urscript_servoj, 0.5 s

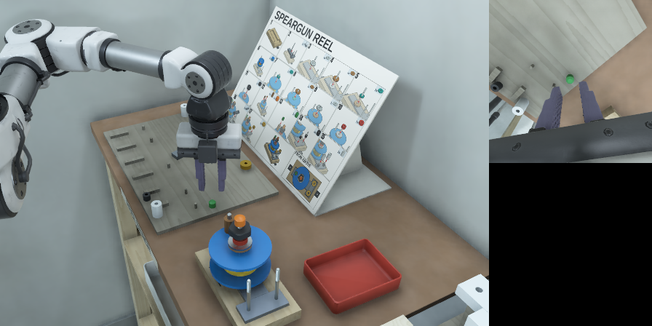R joints -62 96 83 129 81 91 64, 605 -21 926, -1 0 -100, 75 -66 0, 26. Torso joints 614. Base. Camera 191 -638 1503, 51 64 -58, 78 -62 0
servoj([-1.0843, 1.6717, 1.4530, 2.2589, 1.4106, 1.5955, 1.1094])
rq_move(194)
set_torso([0.614])
set_base([0.000, 0.000, 0.0000])

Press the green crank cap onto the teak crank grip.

servoj([-1.0838, 1.6440, 1.5255, 2.2758, 1.4869, 1.5612, 1.0986])
